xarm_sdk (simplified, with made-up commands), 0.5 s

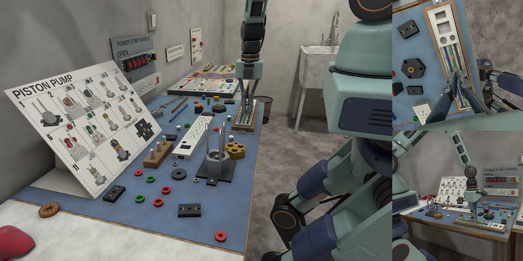R 335 -283 40, 0 -1 -100, -99 -12 0, 5. Base. Camera 158 589 368, 37 -82 -44, -92 -40 -3
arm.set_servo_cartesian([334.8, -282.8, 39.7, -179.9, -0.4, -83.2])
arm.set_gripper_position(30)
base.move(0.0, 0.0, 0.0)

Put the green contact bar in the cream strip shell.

arm.set_servo_cartesian([335.0, -282.7, 37.3, -179.9, -0.4, -83.1])
arm.set_gripper_position(123)
base.move(-0.2, -0.3, 0.0)
